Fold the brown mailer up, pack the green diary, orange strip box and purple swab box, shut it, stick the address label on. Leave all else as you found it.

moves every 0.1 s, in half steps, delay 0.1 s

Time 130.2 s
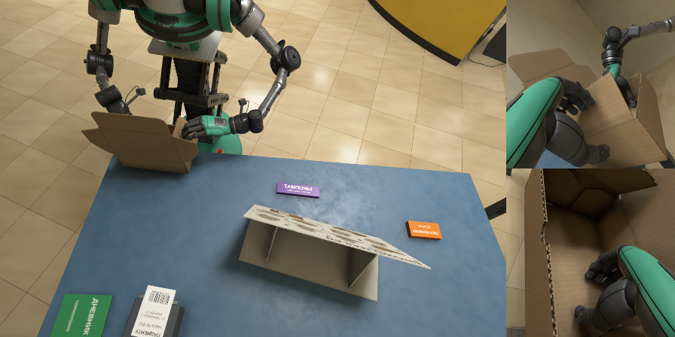C559 R409710393497600492574497433040t515519624i521574625m504575625r488575621l472577609e351686481 L455690394434575492574566508061t515491624i521415626m504416625r487415622l472414609e539669470

L473512491503512467500i499500499
L479514494501510466500
L483516493501508466500i500499499
Rt504501501 L485516494502508464500i500499500
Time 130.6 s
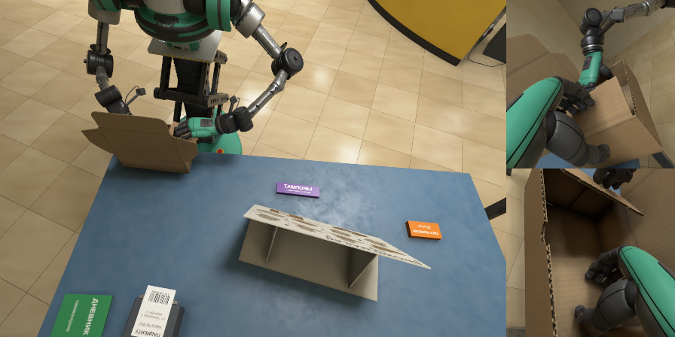C559 R409710393497600492574497433040t515519624i521574625m504575625r488575621l472577609e351686481 L450693394454589498589546502060t515491624i521416625m504416625r487415622l472414609e538664460

L488518493502508464500
L490518494499508465500
L491520494499508465500i500501500
Rt504501500 L493522495498508467500
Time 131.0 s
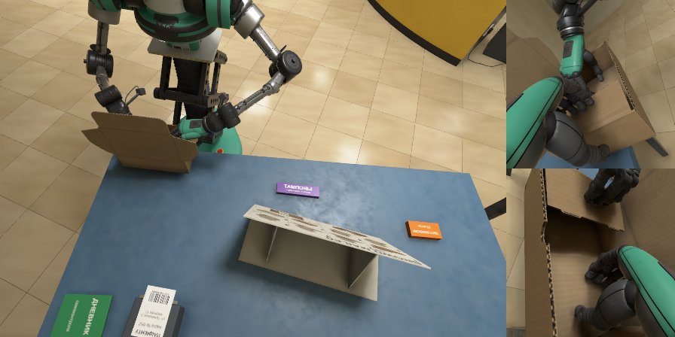C559 R409710393497600492574497433040t515519625i521574625m504575625r488575621l472577609e351686481 L449696393479598500598521497061t515491624i521415625m504416625r487415622l472414609e534662451

L498524495499506470500
L502528494498504478500
L507534494500502485500
L509540493
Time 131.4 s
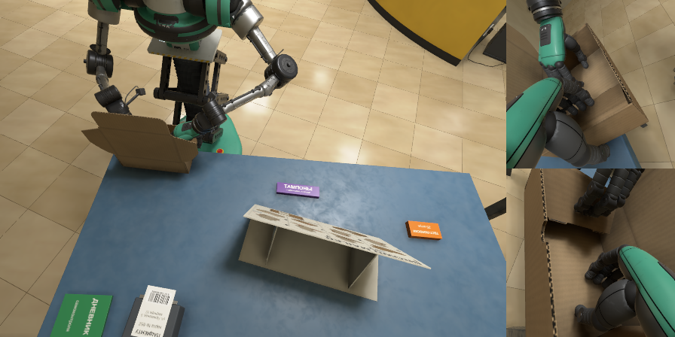C559 R409710393497600492574497433040t515520624i521574625m504575625r488575621l472577609e351686481 L450701392498600499600502493061t515491624i521416625m504415625r487415622l472414609e531662447

Rt504500501 L511540494
L509528495
hold
Lm500502500
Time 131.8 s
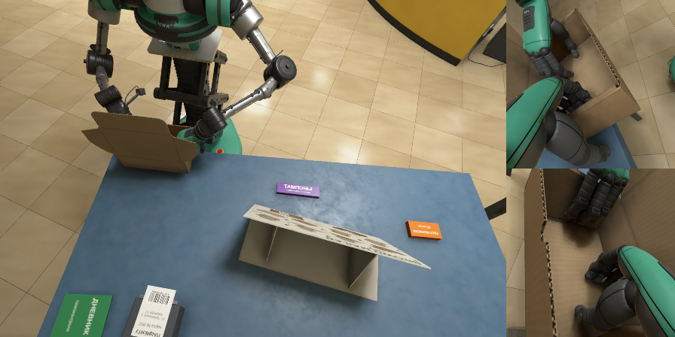C559 R409710393497600492574497433040t515519624i521574625m504575625r488575621l472577609e351686481 L452708392500600500600500492061t515491624i521415625m504415625r487415622l472414609e531663448

Lm500502501
Lt501492500i500499500m500499500r500507500
Lt502476500m500499500r499512501
Lt502475500i500503500m500502500r498517498
Lt502476499i501512501m500512501r497517497
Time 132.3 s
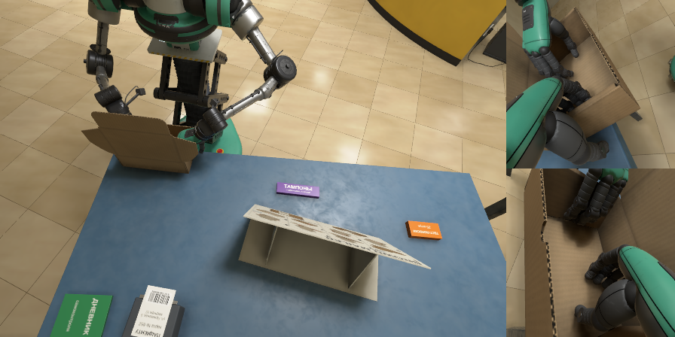C559 R409710393497600492574497433040t515519624i521574625m504575625r488575621l472577609e351686481 L451708392500600500600500492047t517477625i521415625m504414625r486421623l472414609e531663448

Lt502481497i502511501m499510501r498517496
Rt503500501 Lt502484496i501517497m500517495r500516495
Lt503474491i500517497m500516495
Lt504469488i500517496m501516494
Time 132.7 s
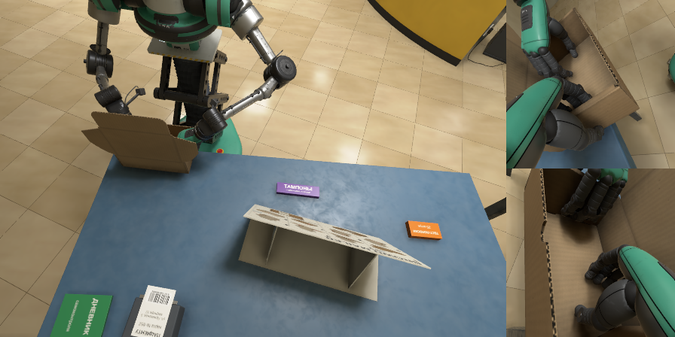C559 R409710393497600492574497433040t515519624i521574625m504575625r488575621l472577609e351686481 L451708392500600500600500492024t517465625i522427626m503426626r483428621l470414610e531663448

Lt503468487i499516495m501515493
Rt503501501 Lt502469487i499516495m501515493r501510497
Lt501471486i498515493m501514492r501508497
Lt500472487i498515493r501510496
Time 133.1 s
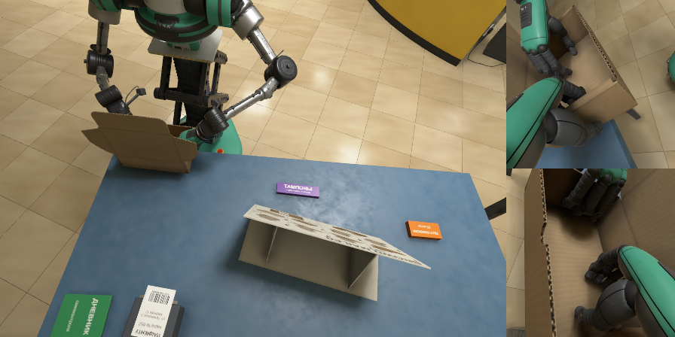C559 R409710393497600492574497433041t514518625i521574625m504575625r488575621l472577609e351686481 L453708392500600500600500492004t518458624i523439623m504438621r484438618l470414610e531663448

Rt504502500
hold
R497524501
R498514499503500499500
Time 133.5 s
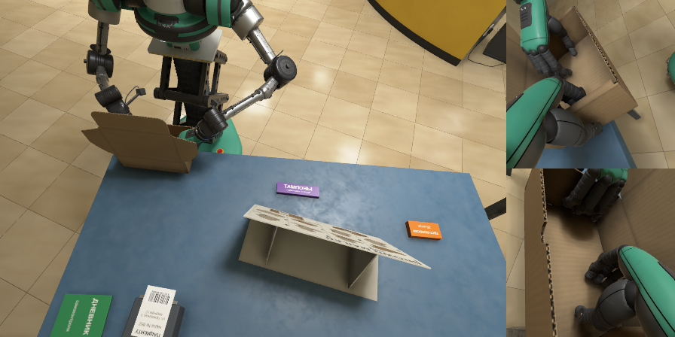C559 R409710393497600492574497433040t515519624i521574625m504575625r488575621l472577609e351686481 L452708392501600500600499492004t517459625i522441622m505440620r483440618l469415610e531663448

R497502497506500500500t504502501
R499498493504500500500 L495498496
R503496488502500501500 L499498493t497491495
R509496478t499499500 L507498483t496489493r502508496
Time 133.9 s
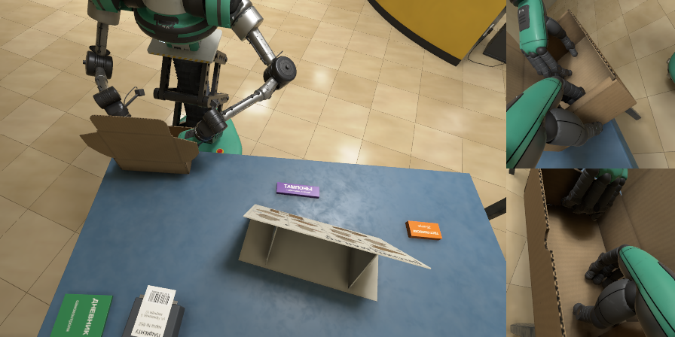C559 R409710392496600496574501433039t518521625i521574625m504575625r488575621l472577609e352685478 L452708391500600500600500492004t518460625i522441622m505441619r484442617l469415610e531663448

R516498470t497499499 L514500476t495489493m500510494
R519498464 L519500469t496481489
R521500465500498500500t498499499 L520500467500498500500t497476488r501504498
R521500465t499499500e515482467 L521498465r501505498
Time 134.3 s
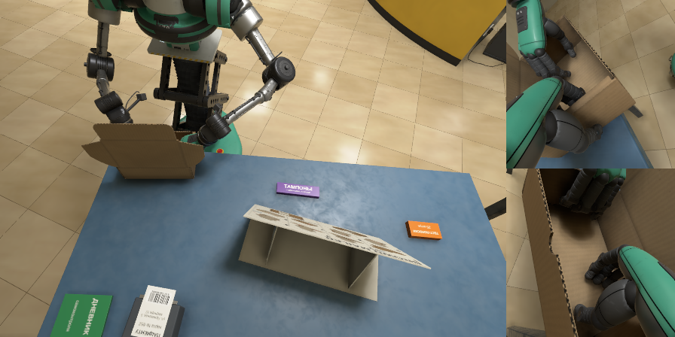C559 R412709385496600497575501433040t516520624i521574625m504575625r488575621l472577609e357683472 L456708385500600500600500493004t517462623i521443621m505444618r485446615l469415610e529663446

R521500465498498499500e505476465 L520500467499498502500
R521498463e500472463 L520500467
R519500464e502470462 L520500467498498499500
R519500464e514474467 L521500465
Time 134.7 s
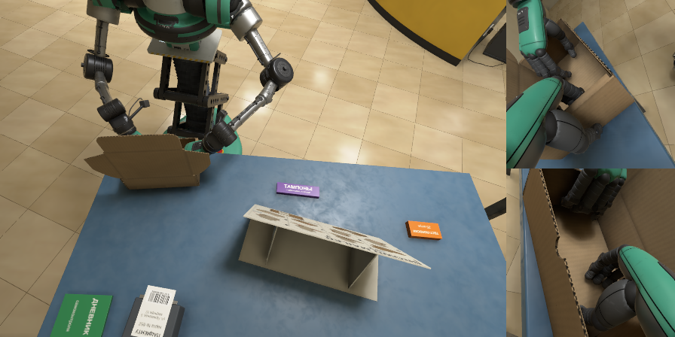C559 R417709377496600496575501434040t515519624i521574625m504575625r488575621l472577609e358677464 L460708377500600500600500494003t517462623i521443621m505444618r485447615l469415610e527662443

R519500464500498500500 L521498465500498500500
R521500465 L522500468
R520500467 L519500469
R513500479 L510500480
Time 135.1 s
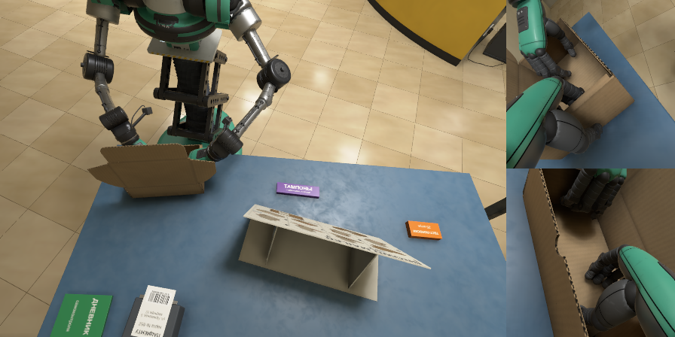C559 R421710369496600497576501435040t515519624i521574625m504575625r488575621l472577609e363672457 L464708370500600501600500495003t517462623i521443621m505444618r485447615l469415610e524661440

hold
hold
R499498502
hold
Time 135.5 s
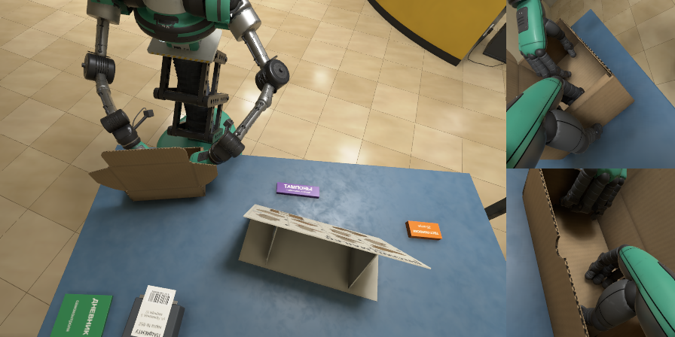C559 R421709368496600496576501435040t515519624i521574625m504575625r488575621l472577609e364672457 L465708369500600500600500495003t517462623i521443621m505444618r485447615l469415610e523661440

hold
L502498501
hold
L501498503
hold
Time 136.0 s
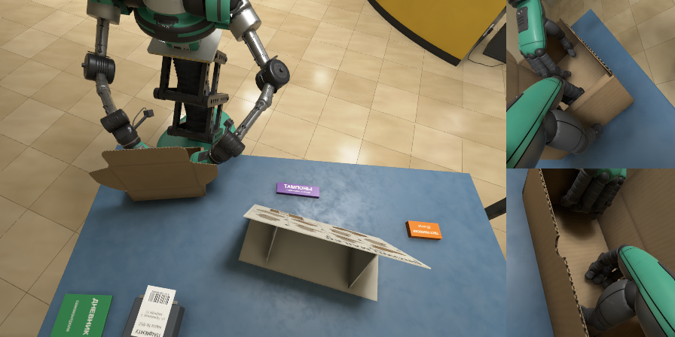C559 R422709368496600496576501435040t515519624i521574625m504575625r488575621l472577609e364672457 L465708369500600500600500495003t517462623i521443621m505444618r485447615l469415610e524661440

hold
hold
R501500503 L500498500500506500500
L500498500499512502500
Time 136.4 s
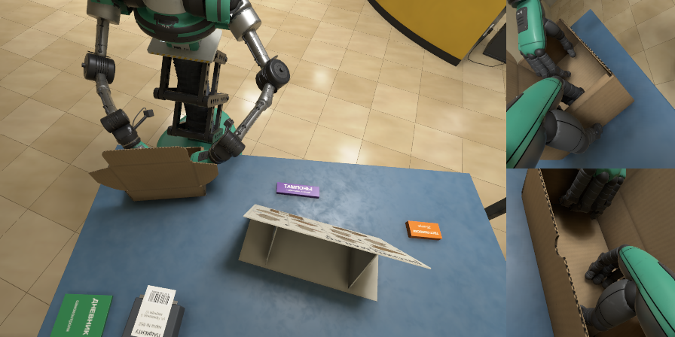C559 R422709368496600496576501435040t515519624i521574625m504575625r488575621l472577609e364672457 L465708370500600500600500493003t517462623i521443621m505444618r485447615l469415610e523661440

R502500505 L498498499499516502500
L497498501500518500500
R502502505 L499498502498518499500
R500504504 L500500500498516499500
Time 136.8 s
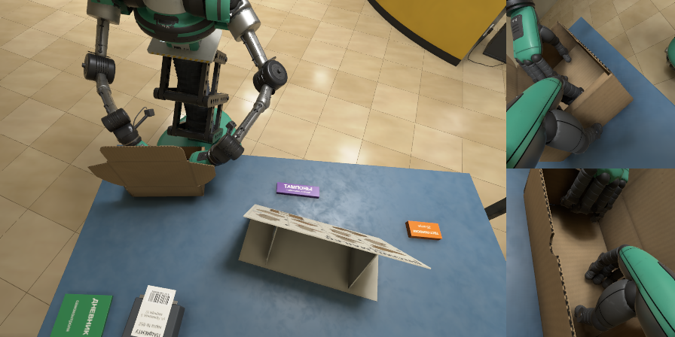C559 R422709369496600496576501435040t515519624i521574625m504575625r488575621l472577609e364672457 L465707370500600500598500481003t518462623i521442621m505444618r485448615l469415610e521660437

R501512503 L500498500
R499518502
R499518502
hold
